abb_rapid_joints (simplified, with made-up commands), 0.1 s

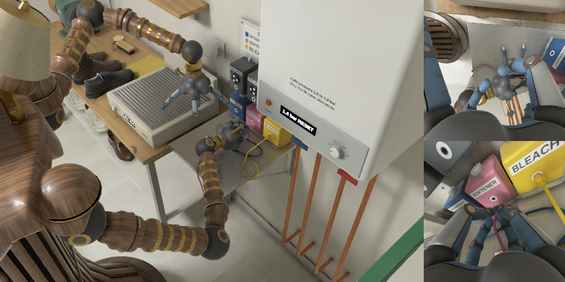R joints 17 49 -84 92 -11 -52 -121, 833 185 914, 86 39 -33, -25 -25 -94, 2, tips 0 -11 176, 11 -3 181, 10 11 175, -16 6 178. L joints 53 111 -100 110 -73 74 113, 649 255 1052, 0 -1 -100, 50 86 0, 28, tips 0 24 162, 146 0 158, 0 -24 163, -146 0 157. Torso joints 307. Base. Camera 143 -917 2115, 31 64 -70, 88 -47 -4
T_ROB_R: MoveAbsJ [17.4,48.9,-84.1,92.3,-11.3,-52.0,-121.4], v10, fine, tool0;
T_ROB_R: g_MoveTo 2.3;
T_ROB_R: Set_thumb [0.0,-11.1,175.7];
T_ROB_R: Set_index [11.0,-3.4,180.8];
T_ROB_R: Set_middle [9.6,10.8,175.0];
T_ROB_R: Set_ring [-15.5,6.1,178.2];
T_ROB_L: MoveAbsJ [52.8,110.6,-99.7,109.6,-73.4,73.9,112.7], v10, fine, tool0;
T_ROB_L: g_MoveTo 28.0;
T_ROB_L: Set_thumb [0.0,23.8,162.5];
T_ROB_L: Set_index [145.7,0.3,157.7];
T_ROB_L: Set_middle [0.1,-23.8,163.0];
T_ROB_L: Set_ring [-146.1,0.0,157.4];
Set_torso [307.5];
Set_base [0.0,0.0,0.0];

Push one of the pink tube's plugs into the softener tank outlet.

T_ROB_R: MoveAbsJ [13.7,46.1,-81.7,89.7,-21.4,-55.7,-116.2], v150, fine, tool0;
T_ROB_R: g_MoveTo 0.0;
T_ROB_R: Set_thumb [0.0,12.4,159.2];
T_ROB_R: Set_index [-34.0,-0.4,142.3];
T_ROB_R: Set_middle [0.1,-22.2,148.5];
T_ROB_R: Set_ring [25.5,0.6,146.2];
T_ROB_L: Set_thumb [0.0,23.6,162.4];
T_ROB_L: Set_index [145.6,0.3,157.8];
T_ROB_L: Set_middle [0.2,-24.3,162.9];
T_ROB_L: Set_ring [-146.2,0.0,157.4];
Set_base [0.1,0.0,0.0];
